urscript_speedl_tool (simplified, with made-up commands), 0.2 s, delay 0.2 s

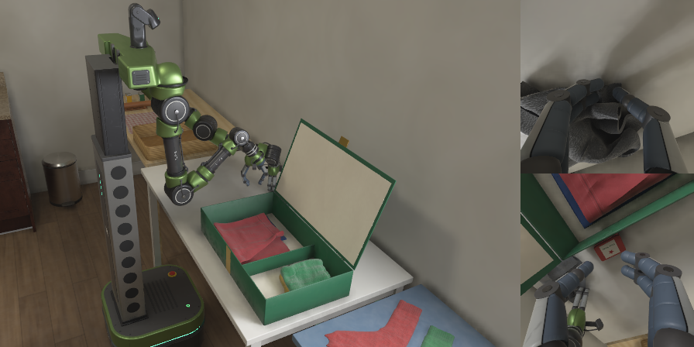R 18 1006 1806, 1 100 1, -100 1 -8, 39, tips 0 -28 146, 12 27 147, -12 27 147. L 118 1166 2036, 0 100 0, 19 0 98, 15, tips 0 16 145, 12 -13 147, -12 -19 146. Base. Camera 1185, 2 47 88, 100 -5 0

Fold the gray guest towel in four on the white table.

right: speedl(in_tool([0.000, 0.000, 0.000, 0.00, 0.00, 0.00]), a=5)
right: rq_move(176)
right: set_thumb([0.000, 0.000, 0.000])
right: set_index([0.000, 0.000, 0.000])
right: set_middle([0.000, 0.000, 0.000])
left: speedl(in_tool([0.000, 0.000, 0.000, 0.00, 0.00, 0.00]), a=5)
left: rq_move(250)
left: set_thumb([0.000, -0.013, 0.000])
left: set_index([0.000, 0.014, 0.000])
left: set_middle([0.000, 0.007, 0.001])
set_base([0.000, 0.000, 0.00])
